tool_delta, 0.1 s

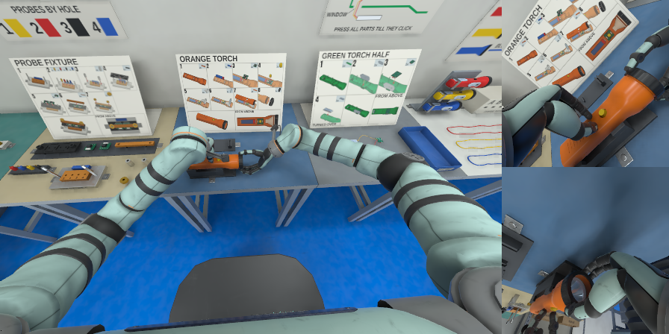R -28 496 361, -100 1 -6, 2 94 -33, 52, tips 12 6 104, 18 70 105, 3 70 105. L -131 465 353, 0 100 1, 6 1 -100, 1, tips 13 -29 104, 13 -49 105, 6 -37 62. Base. Head -4 48. Camera 1349, 1 83 56, 100 -1 0

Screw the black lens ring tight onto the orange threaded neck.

R502501502500499556486t502509500i499495500m501498500 L499500514499499500520t502513503i497486502m500500499
